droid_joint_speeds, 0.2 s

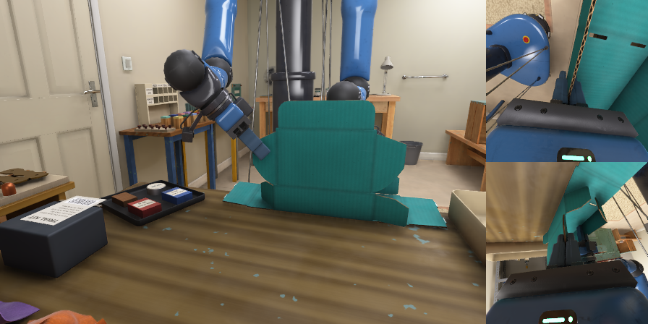R joints -10 28 68 41 -108 -97, 515 0 147, -34 58 -74, -88 -47 4, 6. L joints -8 -11 106 1 -96 -86, 364 165 27, 1 -1 -100, 100 -7 1, 7. Torso joints 711. Base. Camera 1119 135 288, -93 -27 -26, -27 96 -2

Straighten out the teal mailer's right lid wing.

[0.04, -0.32, 0.52, 0.04, 0.22, 0.60, 1.00, 0.01, 0.01, -0.02, 0.00, 0.00, -0.01, 1.00, 0.000, 0.000, 0.000, 0.00]
